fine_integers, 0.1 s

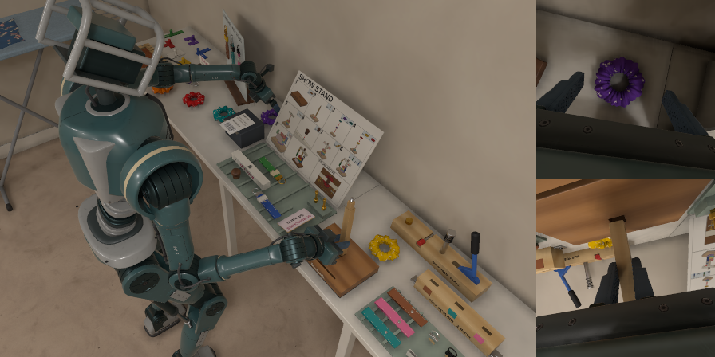R 452 -419 879, 86 -1 -51, 1 100 0, 19. L 669 243 864, 46 -1 -89, -1 -100 0, 110. Base. Camera -149 -914 1932, 39 57 -72, 82 -58 -1
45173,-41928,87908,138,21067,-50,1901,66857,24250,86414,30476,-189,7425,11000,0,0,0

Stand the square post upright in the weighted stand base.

45266,-41627,87709,92,21082,-65,0,66852,24263,86394,30478,-188,7417,11000,-20,16,0
